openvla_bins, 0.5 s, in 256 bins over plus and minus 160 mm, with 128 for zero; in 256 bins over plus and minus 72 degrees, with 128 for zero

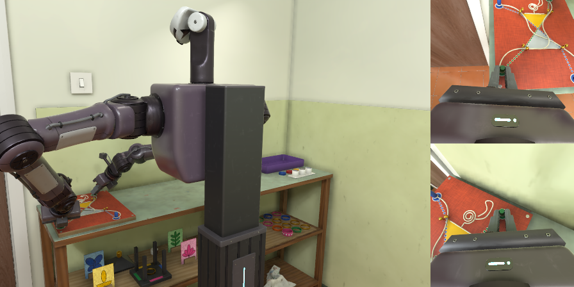R -525 208 1466, -68 62 39, 37 -17 91, 12. L -527 270 1137, -36 55 75, 88 -7 48, 12. Base. Camera 525, 2 -98 -19

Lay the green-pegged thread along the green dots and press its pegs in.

128 122 127 128 129 128 64 128 122 127 128 128 128 64 128 128 128
